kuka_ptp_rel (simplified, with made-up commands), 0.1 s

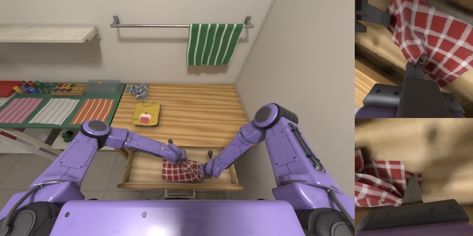R joints 88 16 20 112 -149 -38 -27, 302 -160 714, 15 10 -98, 1 -99 -10, 0. L joints 70 16 57 98 -122 -48 -50, 367 -31 755, 16 -30 -94, -17 93 -32, 5. Torso joints 841. Base. Head 0 54. Camera 123 0 1547, 58 0 -81, 0 -100 0

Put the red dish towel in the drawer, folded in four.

R: PTP_REL {A1 -0.09, A2 -0.08, A3 0.03, A4 -0.14, A5 0.02, A6 0.04, A7 0.00}
L: GRIP(2.1)
